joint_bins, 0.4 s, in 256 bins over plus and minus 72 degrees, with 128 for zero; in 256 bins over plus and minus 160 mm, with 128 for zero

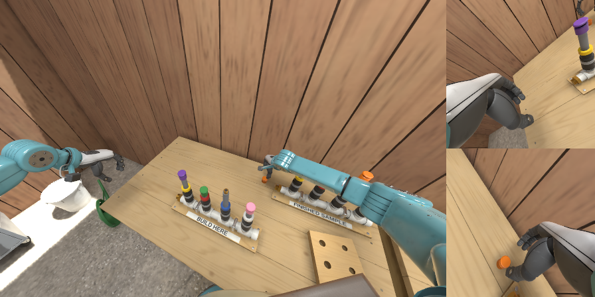R joints 45 43 -61 79 26 -54 60, 557 -320 92, 0 0 -100, 97 -25 -1, 52, tips 15 13 124, 21 80 125, 4 80 125. L joints 58 62 -59 95 73 -53 2, 530 324 257, 1 0 -100, -89 46 -1, 36, tips 15 -21 125, 21 -72 126, 4 -73 126. Torso joints 399. Base. Camera 122 -14 701, 72 -13 -68, -17 -98 0

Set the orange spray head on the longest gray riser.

126 122 129 118 122 130 134 139 128 128 128 128 128 128 128 128 128 128 128 128 128 128 128 128 96 128 128 128 128 128 128 128 128 128 128 128 128 128
